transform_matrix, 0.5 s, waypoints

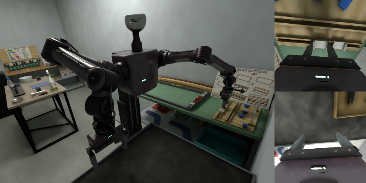R 387 -476 1042, 0 0 -100, 0 -100 0, 110. L 491 494 844, 0 0 -100, 2 -100 0, 46. Base. Camera 732 -625 1441, -69 60 -40, 68 72 -9
right matrix: 1.000 0.000 -0.002 0.387 0.000 -1.000 0.002 -0.476 -0.002 -0.002 -1.000 1.042; gripper: 0.110
left matrix: 1.000 0.018 -0.003 0.491 0.018 -1.000 0.005 0.494 -0.002 -0.005 -1.000 0.844; gripper: 0.046
base: 0.000 0.000 0.000

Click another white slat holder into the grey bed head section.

right matrix: 1.000 0.000 -0.001 0.387 0.000 -1.000 0.001 -0.476 -0.001 -0.001 -1.000 1.042
left matrix: 1.000 0.017 -0.003 0.461 0.017 -1.000 0.002 0.496 -0.003 -0.003 -1.000 0.893; gripper: 0.036
